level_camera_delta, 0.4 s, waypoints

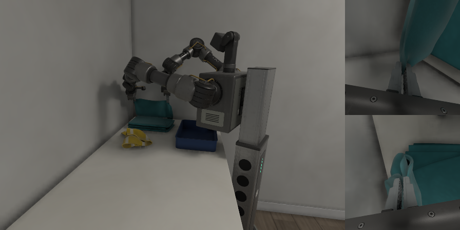R -24 311 1484, 5 93 36, -6 36 -93, 6. L -275 314 1513, 1 68 74, -9 74 -67, 6. Base. Camera 503, 1 27 96, 100 -3 0

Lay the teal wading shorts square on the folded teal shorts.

R490596408504500500499 L491595409482501502499 B500500500
